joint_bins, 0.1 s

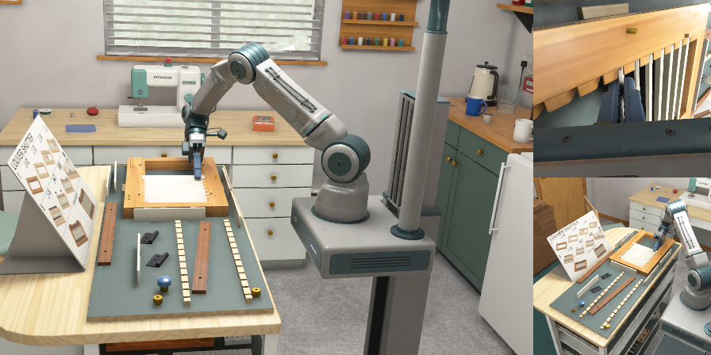R joints 36 50 -22 87 40 90 -72, 435 -289 50, 2 70 -71, 2 71 70, 4. Torso joints 548. Base. Camera 624 1550 708, -21 -92 -33, -98 20 6

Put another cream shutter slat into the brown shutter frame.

128 128 128 128 128 128 128 0 128 128 128 128
